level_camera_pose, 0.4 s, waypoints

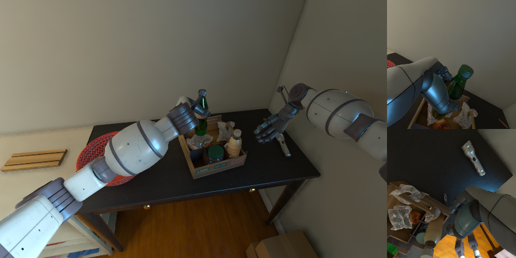R 321 596 623, -84 46 -27, 44 89 13, 36, tips 21 30 153, 30 86 155, 6 86 155. L 30 467 656, 60 59 54, 67 0 -74, 54, tips 22 -15 153, 30 -89 154, 6 -90 154. Base. Head 8 42. Camera 1533, 0 67 74, 100 0 0
R580649406416546473544589513036t500500500i500500500m500500500 L507617414560559554567500426054t500500500i500500500m500500500 B500500500 E500500

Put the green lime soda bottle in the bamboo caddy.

R580649406416546473544589513035 L505621395563559550562499422039t504474496i500516496m500510497
